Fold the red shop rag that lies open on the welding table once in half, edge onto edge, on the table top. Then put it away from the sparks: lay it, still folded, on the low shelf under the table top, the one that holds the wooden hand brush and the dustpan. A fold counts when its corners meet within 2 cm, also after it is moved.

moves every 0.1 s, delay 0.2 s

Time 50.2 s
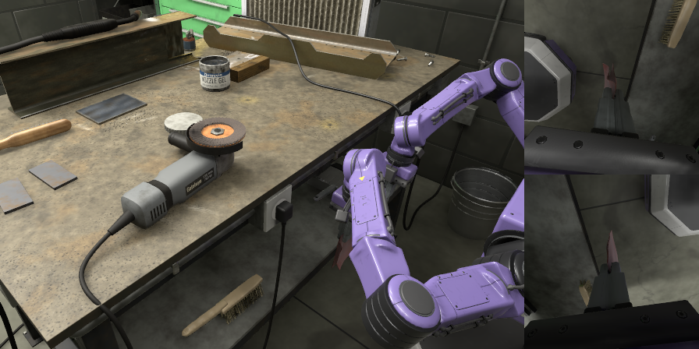C535 R586675465484599495575509434003e664605513 L554675431493600506426491566003e555630344

R500528500e500528500 L500527500e500528500
R501526500e500528500 L500526500e500527501
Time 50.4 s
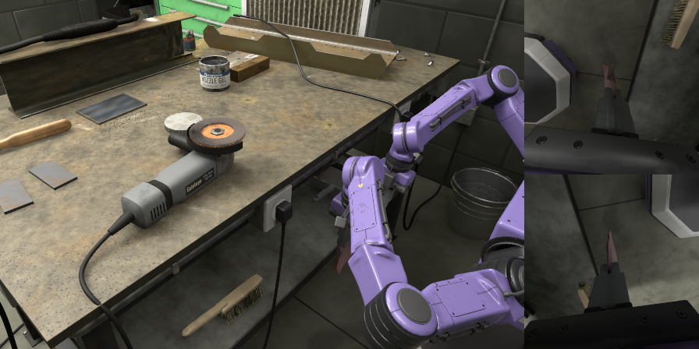C535 R586679465484599495575509434003e663609513 L554680431493600506426491566003e555634344

R501524500e501527500 L500524500e500527501
R501520500e501526499 L500521500e500525501
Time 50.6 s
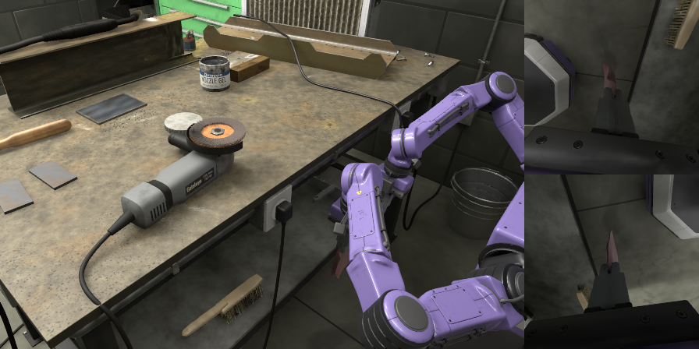C535 R586685465484599495575509434003e664613513 L554685431493600506426491566003e555639344

R500516500e501520499 L500516500e500520501
R500512500e500515499 L500512500e500514500
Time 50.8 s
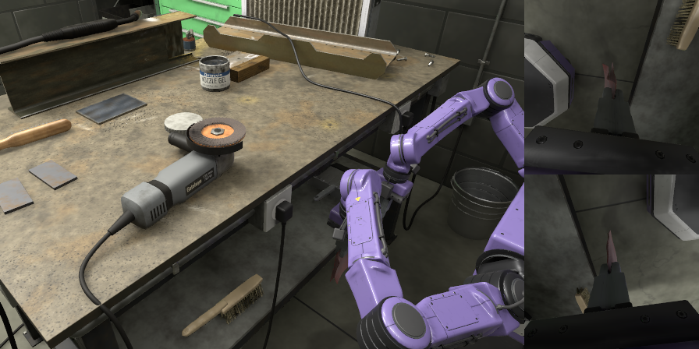C535 R586687465484599495575509434003e664618513 L554687431493600506426491566003e555643344

hold
hold
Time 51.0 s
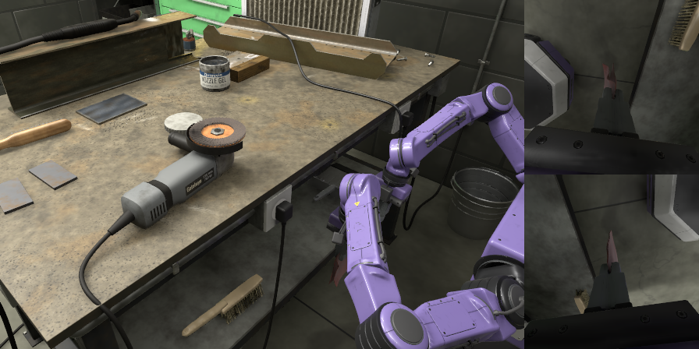C535 R586690465484599495575509434003e664620512 L554690431493600506426491566003e556646344

R500502500
hold
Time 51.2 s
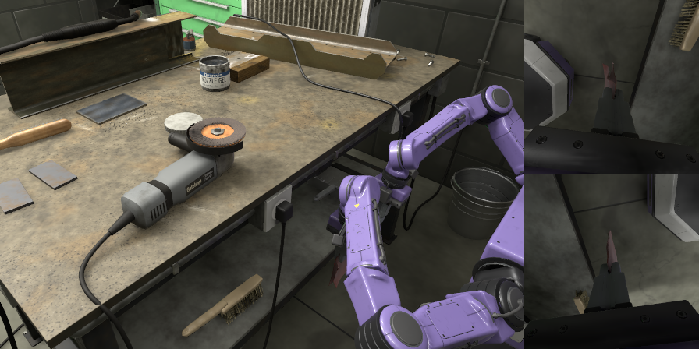C535 R586690465484599495575509434003e664621512 L554690431493600506426491566003e556647344

hold
hold
